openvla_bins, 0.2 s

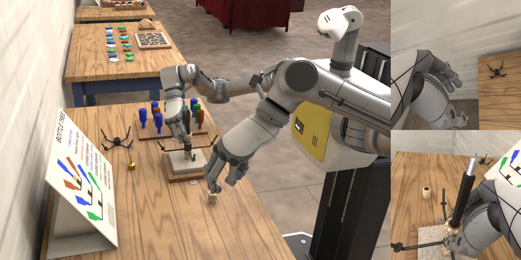R -29 26 1374, 37 87 33, -29 45 -84, 22, tips 15 29 134, 26 67 136, 7 68 135, -11 46 60. L 62 97 760, -12 79 60, 78 -29 55, 43, tips 14 -21 134, 26 -80 136, 7 -80 135, -11 -44 71. Base. Camera 1577, 1 -88 -48

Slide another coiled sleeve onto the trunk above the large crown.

128 127 128 128 128 128 59 130 118 130 128 132 129 128 133 129 128 128 128 128 128 128 128 128 128 106 128 128 128 128 128 128 128 128 128 128 128 128 128 128 128
